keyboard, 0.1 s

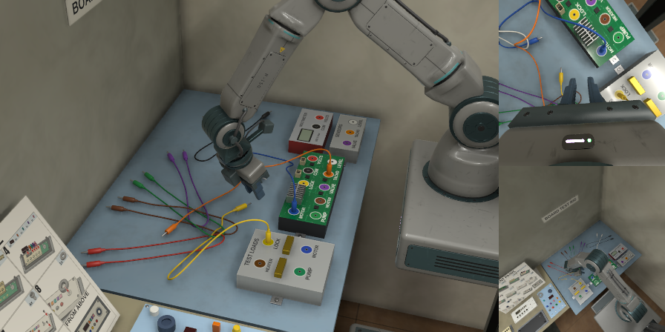R 25 900 1155, 30 92 26, 65 0 -76, 22. Base. Camera 1008, 1 58 81, 100 -1 0

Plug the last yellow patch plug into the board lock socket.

> a5 f4 w8 i3 l4
